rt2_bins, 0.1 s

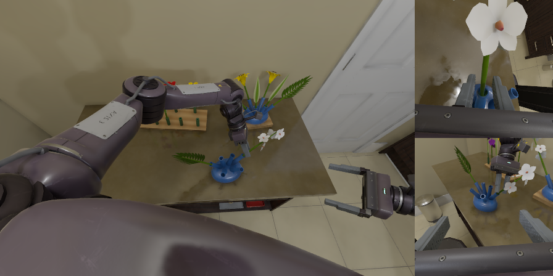R 389 -288 247, 16 91 -37, 98 -17 0, 110. L 503 -42 117, -32 -51 -80, -91 -5 40, 26. Base. Camera 124 18 745, 53 16 -83, 29 -96 0

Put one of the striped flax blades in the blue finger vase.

0 128 128 128 128 128 128 0 128 128 128 128 128 128 195 128 128 128
